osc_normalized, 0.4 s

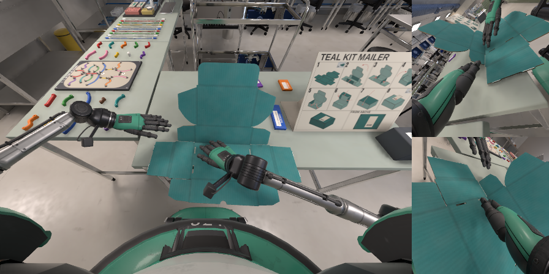R 311 -40 783, 0 -1 -100, 86 50 -1, 23, tips 55 104 74, 27 143 97, 6 140 114, -18 144 98, -40 123 85. L 438 244 798, 5 -18 -98, -23 96 -19, 30, tips 56 -104 74, 27 -143 97, 4 -154 102, -17 -145 97, -40 -124 84. Base. Head 0 50. Camera 128 0 1282, 54 0 -84, 0 -100 0

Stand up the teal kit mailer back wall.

[0.014, 0.006, 0.016, 0.000, 0.000, 0.000, 0.56, 0.000, 0.000, 0.000, 0.000, 0.000, 0.000, -0.009, 0.073, -0.039, 0.000, 0.000, 0.000, 0.000, 0.000, 0.000, -0.034, 0.004, 0.013, -0.001, -0.011, 0.031, 0.38, 0.000, 0.000, 0.000, 0.000, 0.000, 0.000, 0.000, 0.000, 0.000, 0.000, 0.000, 0.000, 0.000, 0.000, 0.000, 0.000, 0.000, 0.000, 0.000, 0.000]
